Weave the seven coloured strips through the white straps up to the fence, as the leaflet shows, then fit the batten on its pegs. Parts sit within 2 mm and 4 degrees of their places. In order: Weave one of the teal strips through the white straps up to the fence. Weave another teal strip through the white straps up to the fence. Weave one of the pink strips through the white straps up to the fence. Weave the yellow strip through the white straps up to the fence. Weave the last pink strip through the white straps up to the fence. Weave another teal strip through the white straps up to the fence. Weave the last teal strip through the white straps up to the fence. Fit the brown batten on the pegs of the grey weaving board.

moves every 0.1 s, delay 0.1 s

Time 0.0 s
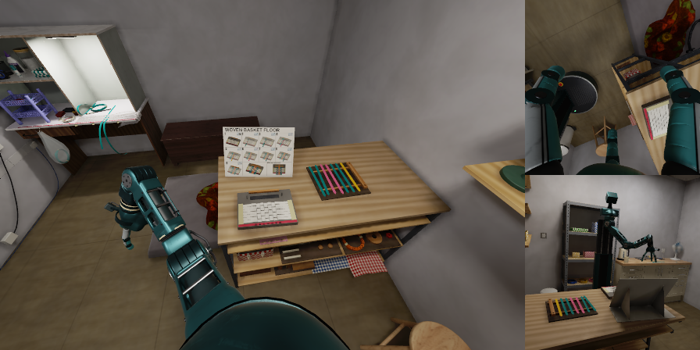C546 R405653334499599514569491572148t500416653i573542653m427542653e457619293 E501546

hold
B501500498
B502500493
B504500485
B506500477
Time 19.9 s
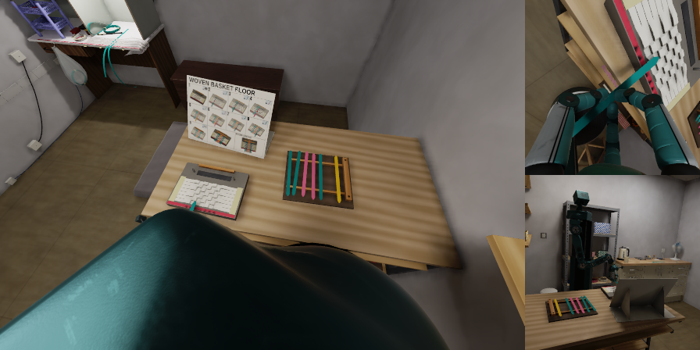C558 R423676299510587548594475524012t500484652i510506651m486508652e491644251 E544558

R483504488i501500500m503497499
R492504494m503497499
R497502497500501500500m503497498
Rm503497498
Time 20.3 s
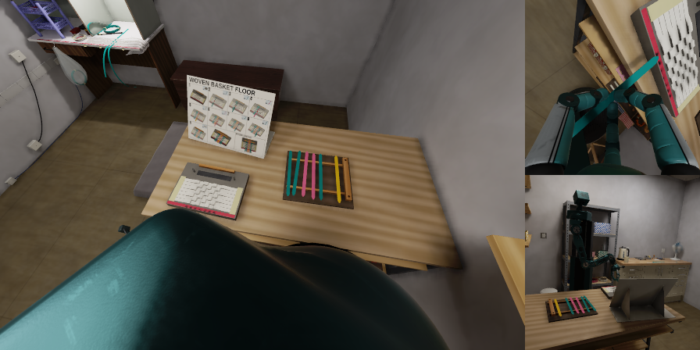C558 R415678293510587548594476524012t500484652i510506650m486508652e485643251 E544558

hold
hold
hold
hold
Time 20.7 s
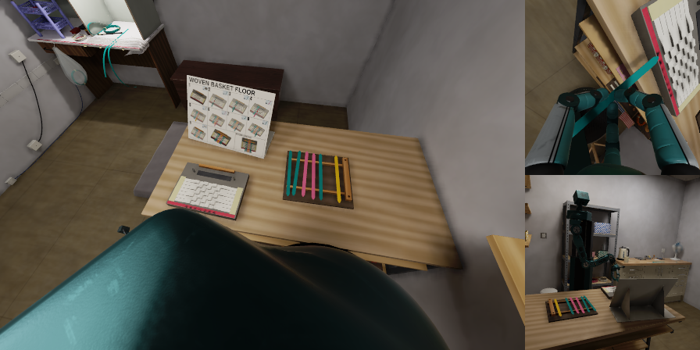C558 R415678292511587548594475524012t500484652i510506650m486508652e485643250 E544558

R502503505499499501500
R504505510
R504506513
R504505513
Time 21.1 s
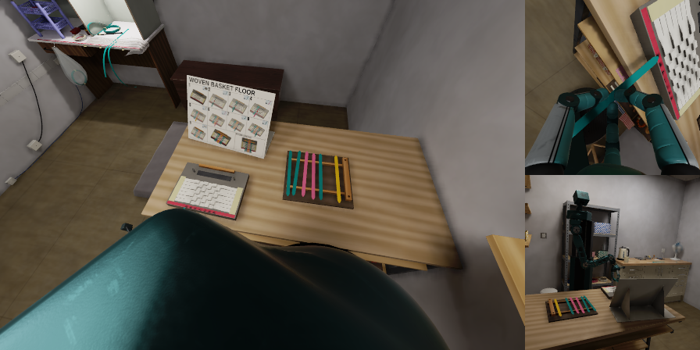C558 R415679295510588547594476525012t500484652i510506650m486508652e486643251 E544558

R503503514
R503501514
R504501516
R504501516
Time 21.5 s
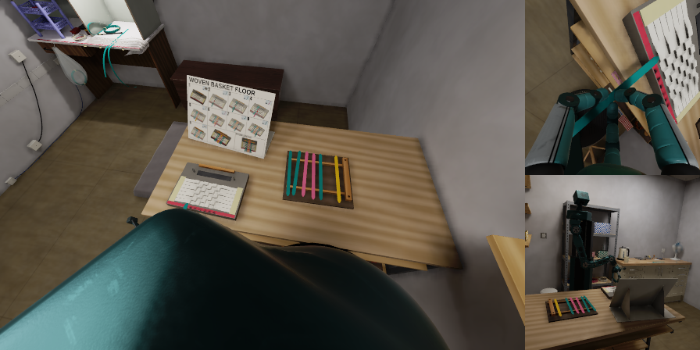C558 R417680301510588547594476525012t500484652i510506650m486508652e486643253 E544558

R504501517501500500500
R503500516
R503500516501500499500m503497498
R503500514m503497498
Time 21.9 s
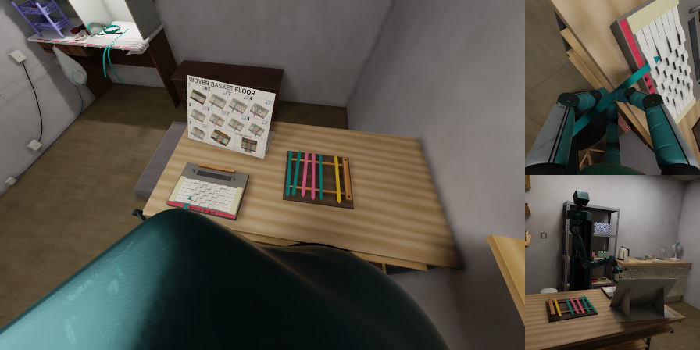C558 R418681308510587548594476524012t500484652i510506650m486508652e486643255 E544558

R502501508m503497498
Rm503497499
Rm503497499
Rm503497498
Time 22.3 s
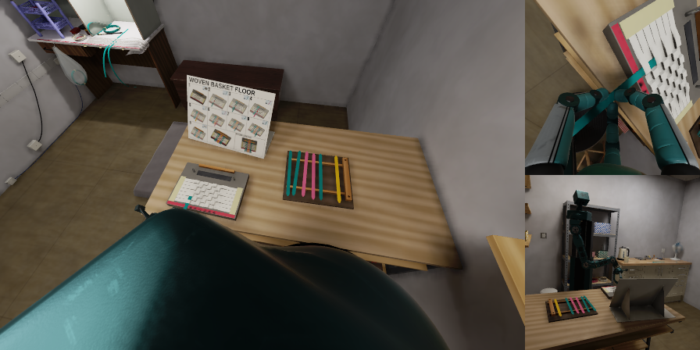C558 R419681311511587548594475524013t500484652i510506650m486508652e485642256 E544558

Rt500502499m502497498
Rt500501500m501499500
Rt500499500m499500500
Rt500499500i501501500m499501500
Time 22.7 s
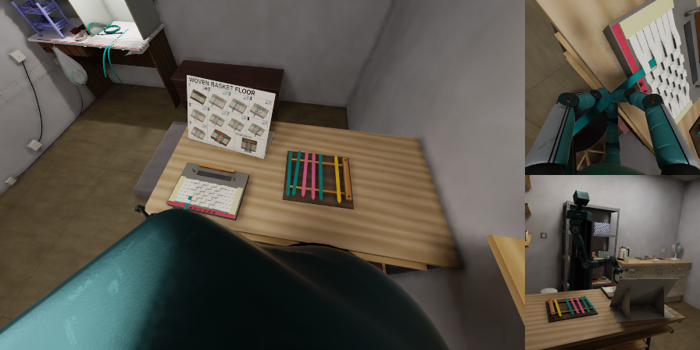C558 R419681311510587548594475524013t500483652i510506650m486508652e485642256 E544558

Rt500498500i502501500m498501500
Rt500497500i503502500m498501500
Rt500496500i505503501m496502500
Ri506503501
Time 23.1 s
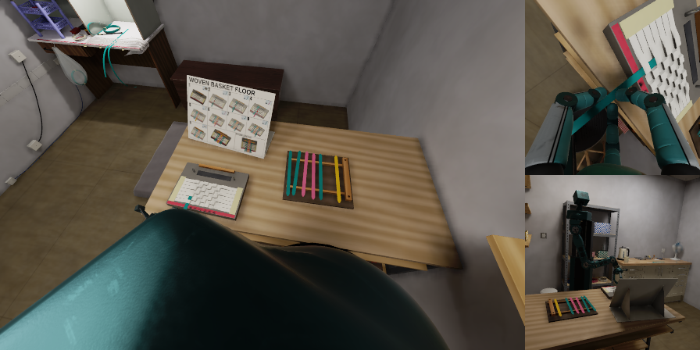C558 R419681311510587548594475524019t500480652i513507650m484509652e485642256 E544558

Rt500498500i505503501
Ri504502501
R500500499t500499500
R499500492
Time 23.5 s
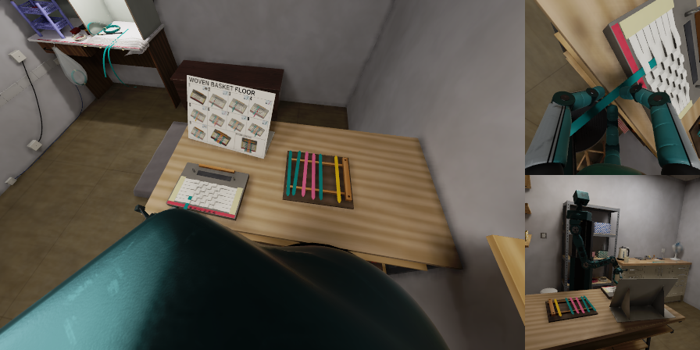C558 R419681311510587548594475524027t500478652i518511652m481511652e485642256 E544558

R496501482
R493501471m499500500
R492502464501500500500t500502500i499499500m501499500
R492502461t500503499i497498499m504498499
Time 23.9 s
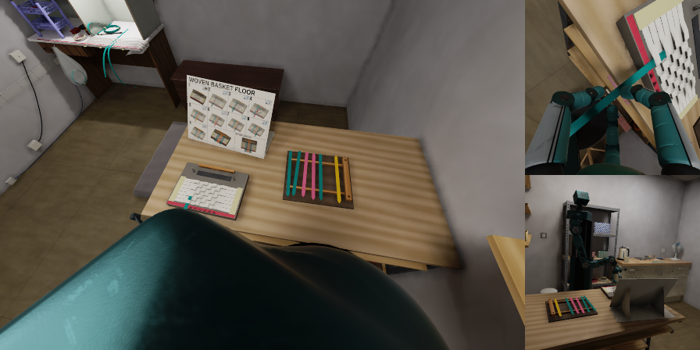C558 R417681302510587548594475524028t500477653i519511652m481511652e486643254 E544558

R492502464502500500500t500502500i499499500m501499500
R494501473t500502499i498499499m502499499
R496501482501500500500t500505498i495497498m506497497
R498501491t500501500i500500501m501500500
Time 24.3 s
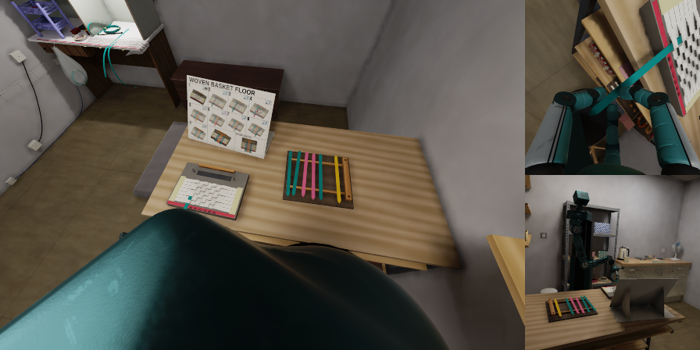C558 R414682289510586550594475524022t500480652i517510651m483510651e487644249 E544558

R499501496t500502499i497498499m503498499
Rt500504499i495497498m505497498
hold
hold
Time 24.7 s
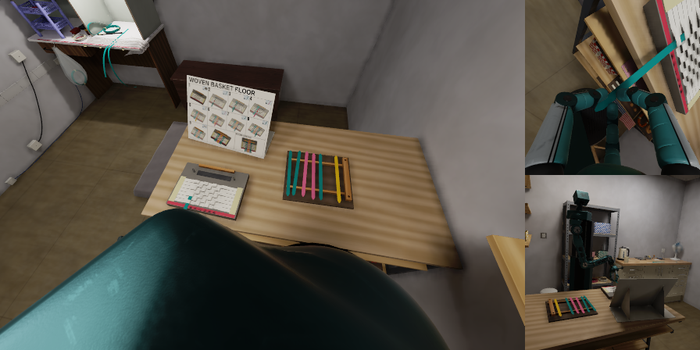C558 R414682287510586551594475524014t500483651i512507650m487508650e487644248 E544558

Ri499500500m502499499
Rt500501500i502501501m501500500
Ri503502502m499500501
R500500500t500500501i504502502m499501501
hold
Rt500499500i503502501m499501501
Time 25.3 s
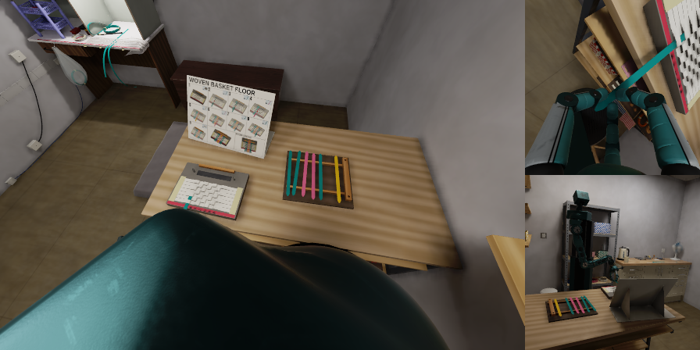C558 R414682287510586551594475524016t500483652i513508651m486508651e487644248 E544558

R499501500
R499502500500500499500t500500499i501500500
Ri499500500m501499500
Rt500501500m502499499
hold
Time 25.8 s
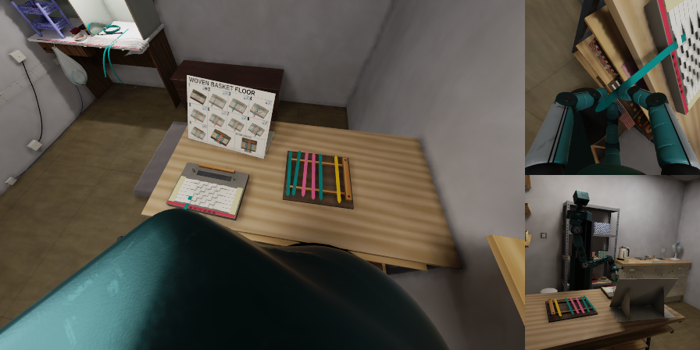C558 R413683287511586551594474524018t500482651i515509651m485509652e486643248 E544558

hold
R501497503t500501500
R502494507i499499500
R503494514
R504497519t500502499
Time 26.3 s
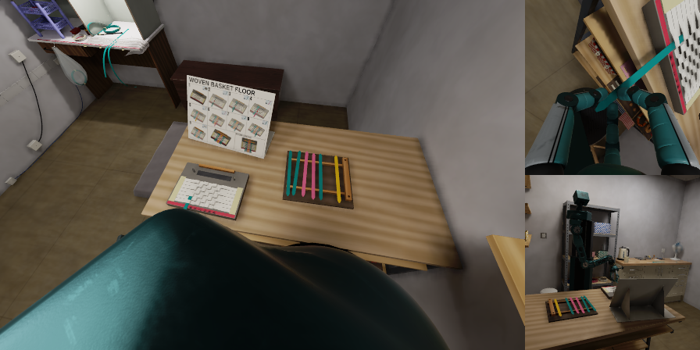C558 R414682288511586550594474524017t500483652i514508651m486508652e486643248 E544558

R505500522
R505500522m501499500
R505500522
R505500522
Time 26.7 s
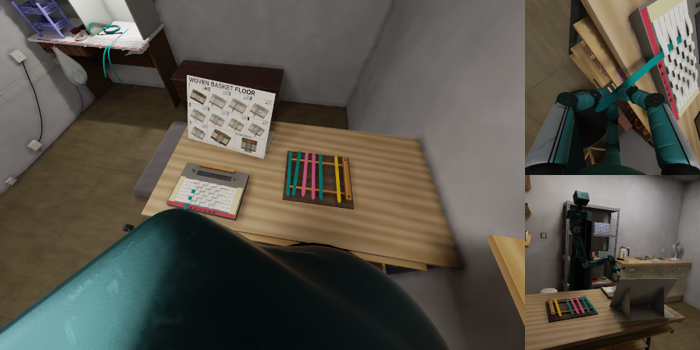C558 R416681297511586550594474524016t500483652i514508651m486508652e486643251 E544558

R505500523
R505499522
R505499520
R504500517
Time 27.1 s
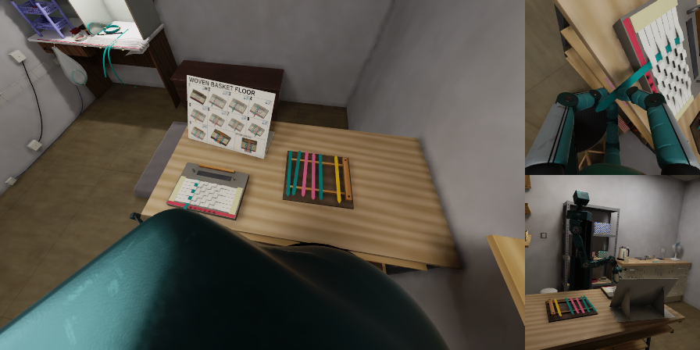C558 R418681306511586550594474524016t500483652i514508651m486508652e485643254 E544558

R502500510
R501500503
hold
hold
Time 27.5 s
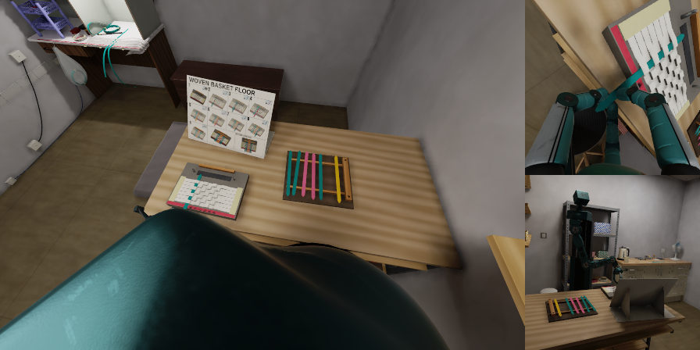C558 R419681311511586551594474524016t500483652i514508651m486508652e485642256 E544558

Rt500501500
Rt500501500m501500500
Rt500499500i501501500m499501500
Rt500498500i502501500m498501500
Rt500497500i503502500m498501500
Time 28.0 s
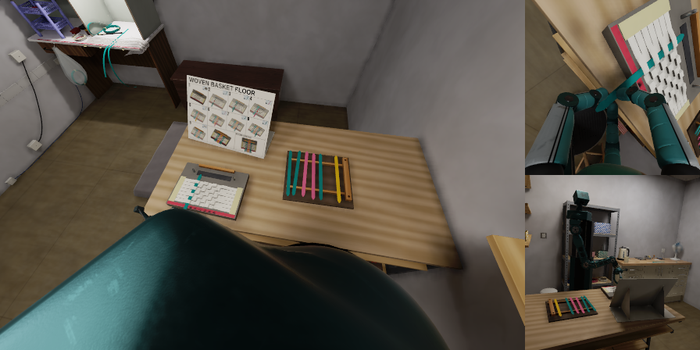C558 R419681311511586551594474524017t500483652i514508651m485509652e485642256 E544558

Rt500497500i503502500m497502500
Rt500497500i504502501m497502500
hold
R499500495t500498500m498501500
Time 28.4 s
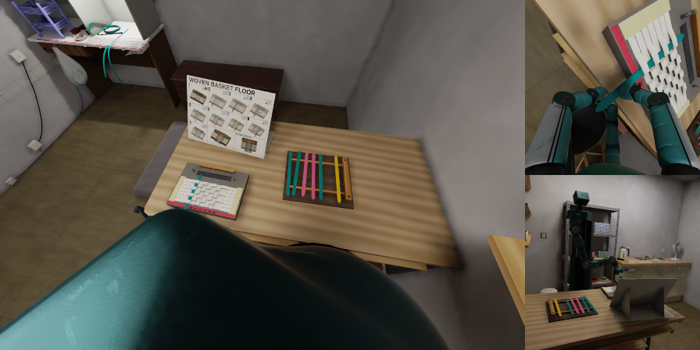C558 R419681311511586551594474524025t500479652i518510652m482511652e485642256 E544558

R497500485
R495500474t500500501
R493499467
R493503471t500504500i496498500m504498500
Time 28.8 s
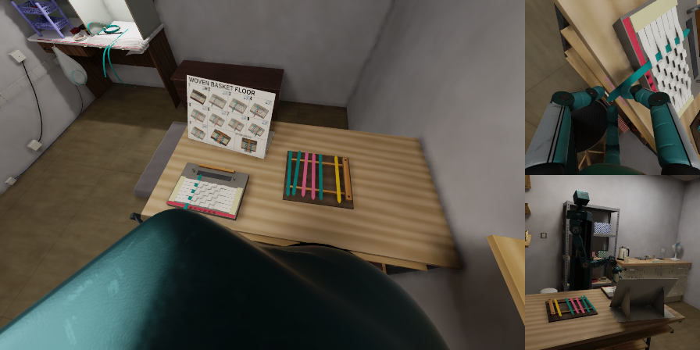C558 R417681303511586551594474524028t500478653i519511652m480511652e486643253 E544558

R496510484t500506500
R500512498t500506500i496498500m504498500
R503508509t500505500i496498500m504498500
R503502515t500504500i496498500m504498500
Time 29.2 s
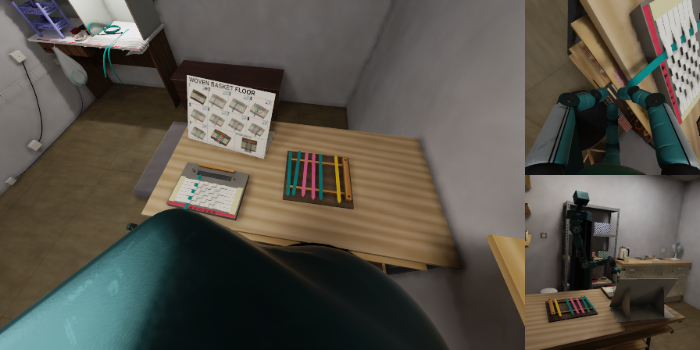C558 R416684298511585551594474524018t500484653i515509652m484509652e487643251 E544558

R503500516m504498500
R503500514t500503499i497498499m503498499
R503500512t500501500i499499500m502499500
R503500511
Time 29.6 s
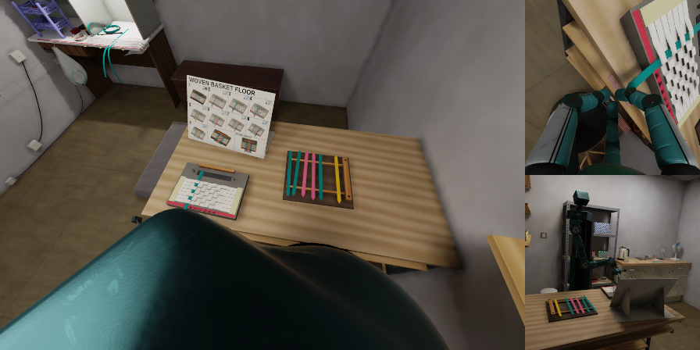C558 R417685304511586551594474524009t500488652i511506652m488507652e486643253 E544558

R502500509t500499500
R501499507
hold
hold
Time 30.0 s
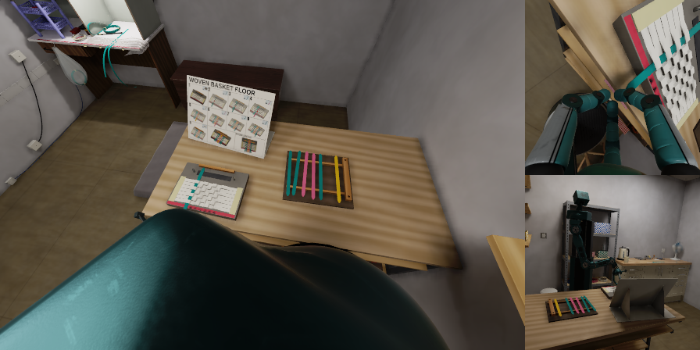C558 R418684307511586550594474524008t500487652i510506652m489506652e486643254 E544558

Ri502501501
hold
R501495498
R501485495i503502501
R508480501t500499500m499500500
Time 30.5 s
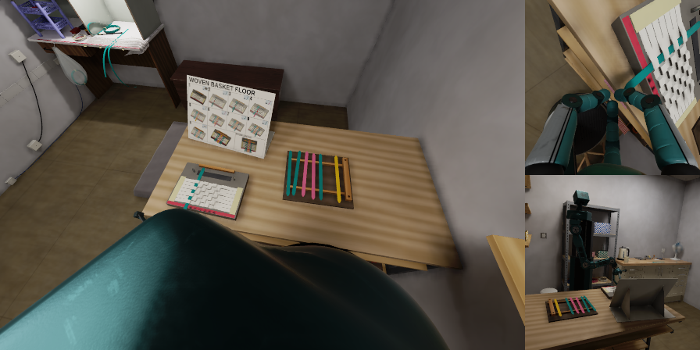C558 R418683307511585551594474524009t500487652i511506652m489506652e486643254 E544558

R522483517500499501500i501500500
R535488530t500499500
R540492535
R541493536t500499500i501500500m499501500
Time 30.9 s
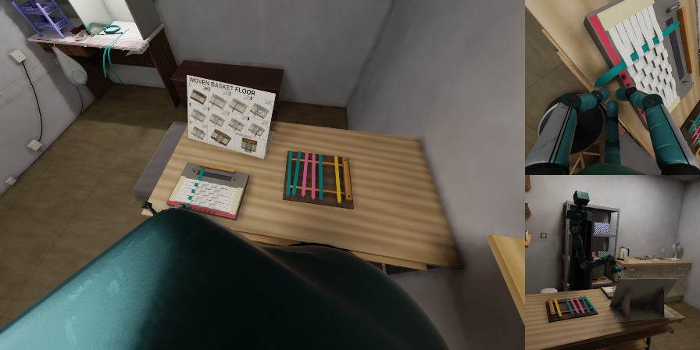C558 R428676315510586551594475525011t500486652i512507653m488507652e490644255 E544558

R542495535500499499500
R543496534t500499500i501501500m498501500
R544497532t500499500
R545498531t500498500i501501500
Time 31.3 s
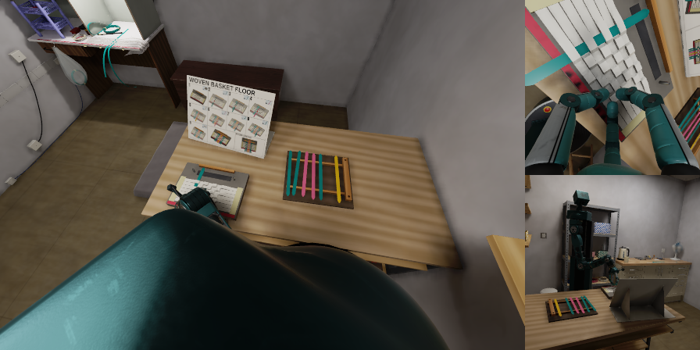C558 R446674330509586551593475526013t500485652i513508653m487508652e496644258 E544558

R546498529500500500500
R547498528500499500500i501501500m499501500
R548498526t500499500
R549499524t500499500i502501500m498501500
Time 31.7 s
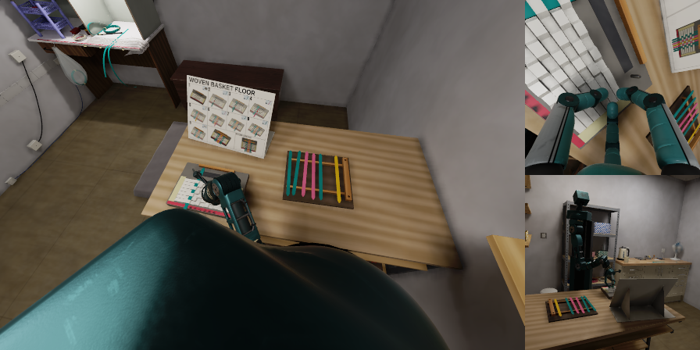C558 R465673342508586551593475527016t500483652i514508653m486508652e501644261 E544558

R549499522500500499500
R550499521t500499500
R551499519500499499500t500499500
R553498517t500498500i501501500m499501500
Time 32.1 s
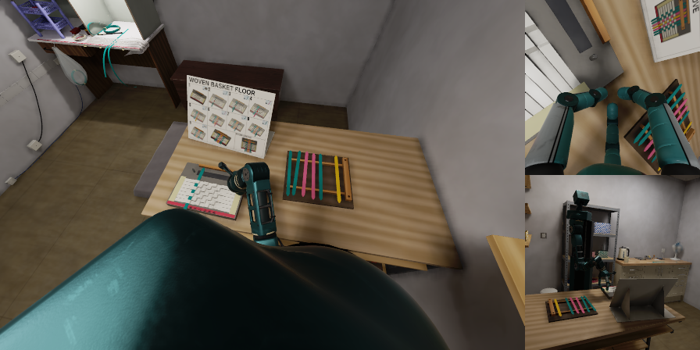C558 R486673351508586551593475527019t500482652i516509653m484509652e505644266 E544558

R553499514
R553499512500500500500
R553499511
R554499509500499500500
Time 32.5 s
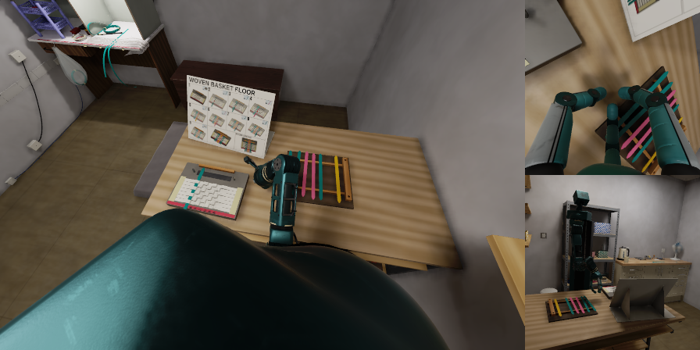C558 R509673357507586551593475529022t500480652i517510653m483510652e512642271 E544558

R554500507
R554500505
R554501504500500499500
R554502502
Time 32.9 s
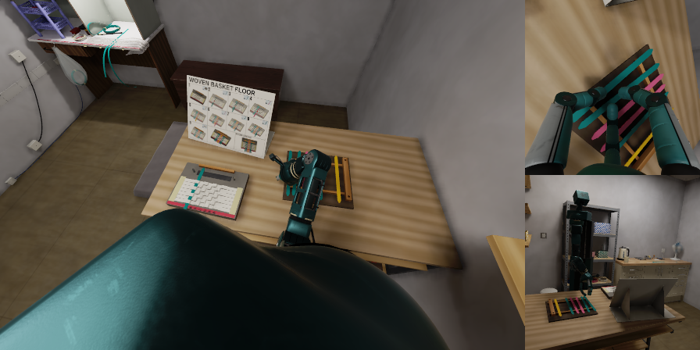C558 R531673360507586551592475530022t500480652i517510653m483510652e521639277 E544558

R554503500
R553504498500500500500
R551504498500499500500
R542505498
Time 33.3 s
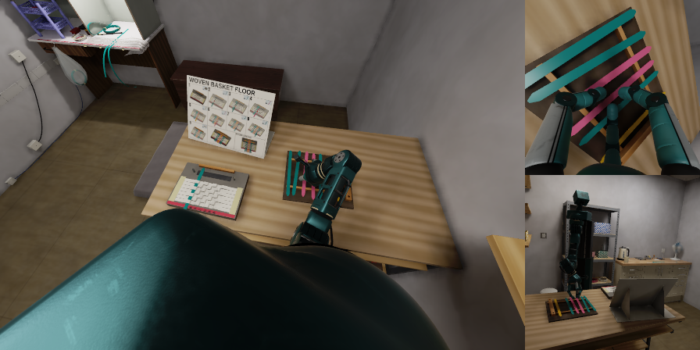C558 R554674361506586551592475530022t500480652i517510653m483510652e532635281 E544558

R527506498
R514506499
R506503500
hold
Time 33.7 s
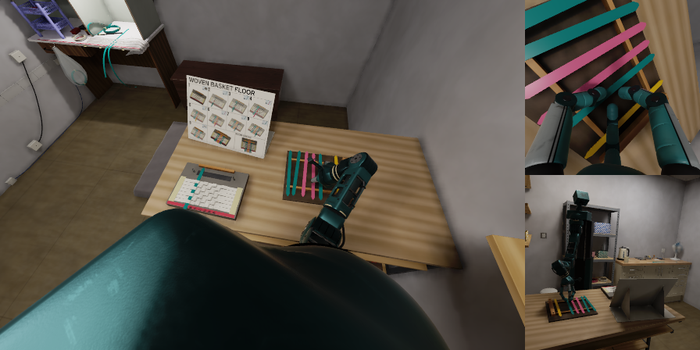C558 R564676360506586551592475531022t500480652i517510653m483510652e539631283 E544558

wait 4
R500500500
hold
hold
R501505507
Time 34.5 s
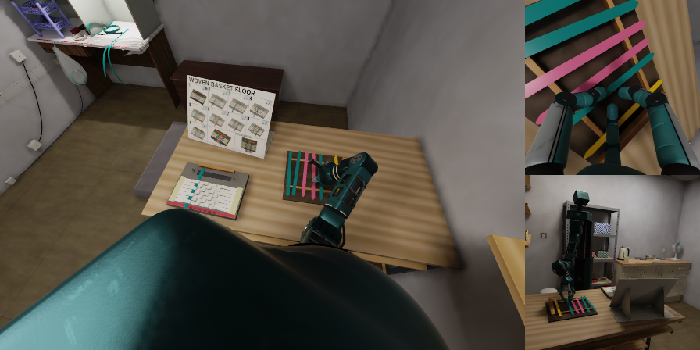C558 R565676360506586551592475531022t500480652i517510653m483510652e539631283 E544558

R501510513499500499500
R501512514
R501511512
R501510508
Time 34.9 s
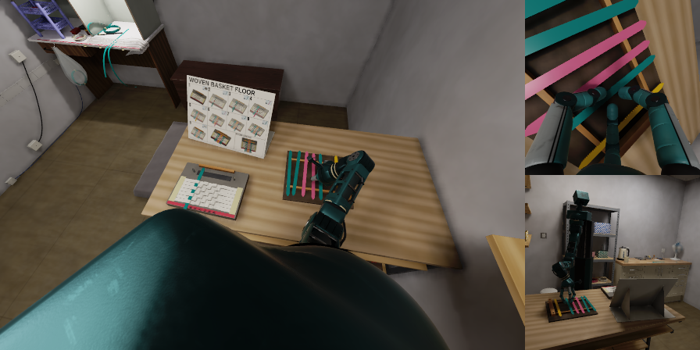C558 R565680364507586550592474531022t500480652i517510653m483510652e540628287 E544558

R501507505
R500504502
hold
hold
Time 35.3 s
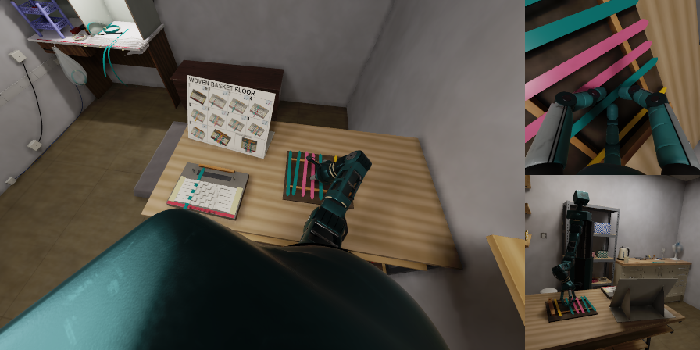C558 R565683367507586550592474531022t500480652i517510653m483510652e541626289 E544558

Rt500503500i497498500m502499500
Rt500505500i496498500m504498500
Rt500503500i498499500m502499500
Rt500503499i495497498m505497498
Rt500506497i492495495m509495495
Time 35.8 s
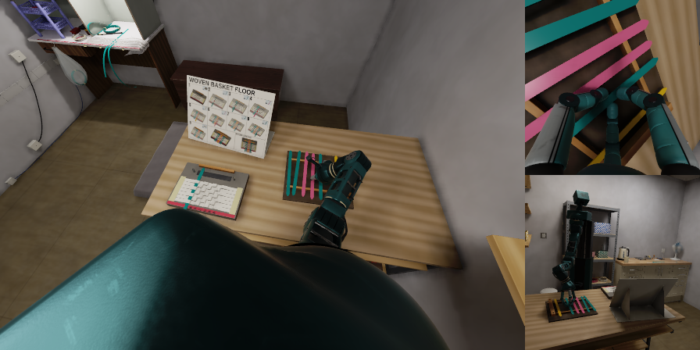C558 R565683367507586550592474531016t500484653i514508653m485509653e541626289 E544558

hold
Rt500506497i495497497
hold
Ri499499500m507496497
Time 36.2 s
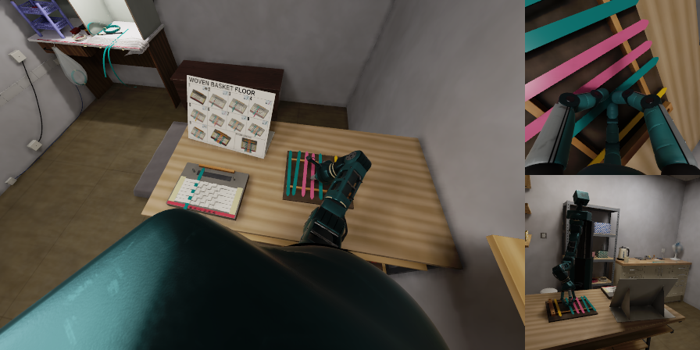C558 R565683367507586550592474531009t500484652i506504648m487508652e541626289 E544558

hold
hold
hold
R499489500
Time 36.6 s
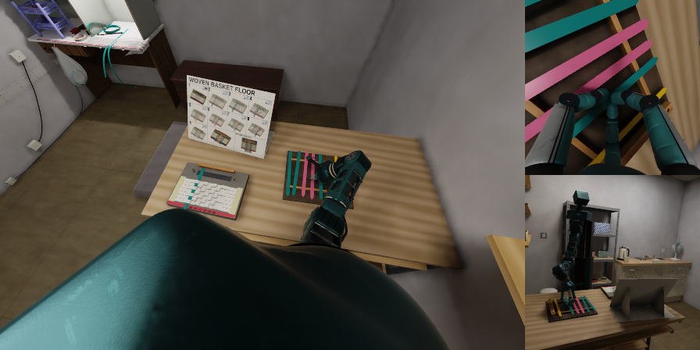C558 R565683367507586550592474531008t500485652i505503648m487508652e541626289 E544558

R495479498
R480480490
R464489481500501500500
R453496476
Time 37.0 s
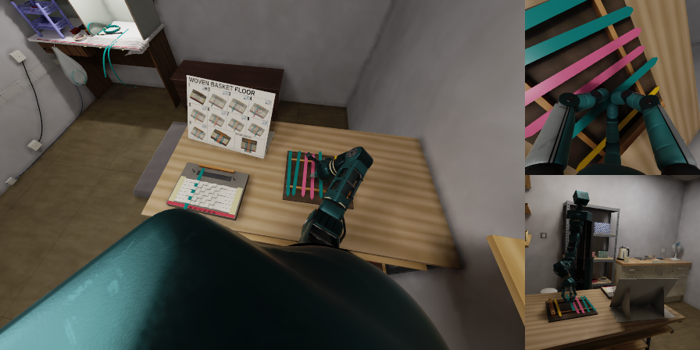C558 R562677365507586550592474531008t500485652i505503648m487508652e538629287 E544558

R450499475
R451501475
R452501475500501500500
R451501475
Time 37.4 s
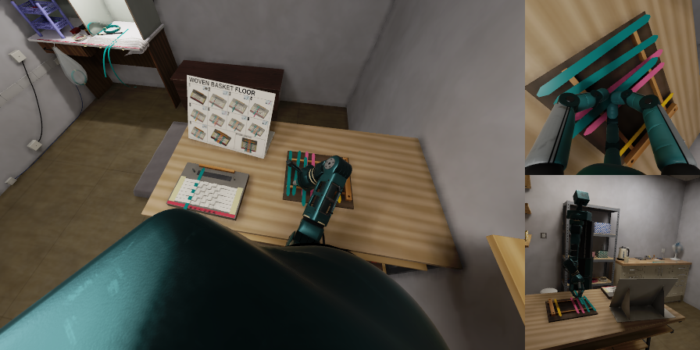C558 R542676355508586551592474530008t500485652i505503648m487508652e526639275 E544558

R451500475
R451500475
R451501475500501501500
R451501476
